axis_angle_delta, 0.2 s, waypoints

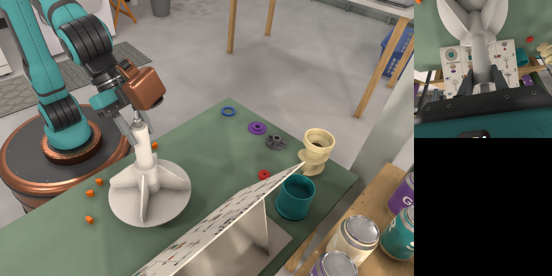R 704 -146 263, 56 -6 -83, 10 99 0, 38. Base. Camera 1092 -475 724, -39 61 -69, 84 55 2

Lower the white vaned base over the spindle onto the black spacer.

position: 0.0 0.0 -0.9; rotation: 0.12 0.99 0.04 0.3; gripper: 3.2
base: 0.0 0.0 0.0
